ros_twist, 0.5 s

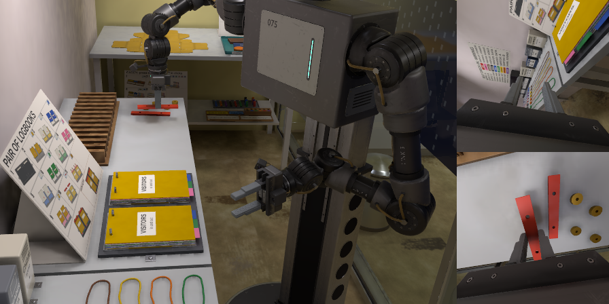R 129 -633 917, 0 0 -100, -48 -88 0, 23. L 366 113 968, 99 -6 -10, -10 1 -100, 40. Base. Camera 1024 861 1616, -57 -68 -46, -78 62 5

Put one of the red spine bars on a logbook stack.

right_twist: {linear: {x: 0.124, y: 0.159, z: 0.036}, angular: {x: 0.01, y: -0.01, z: 0.45}}
right_gripper: {position: 0.012}
left_twist: {linear: {x: 0.000, y: 0.000, z: 0.000}, angular: {x: 0.00, y: 0.00, z: 0.00}}
left_gripper: {position: 0.040}
cmd_vel: {linear: {x: 0.000, y: 0.000}, angular: {z: 0.000}}
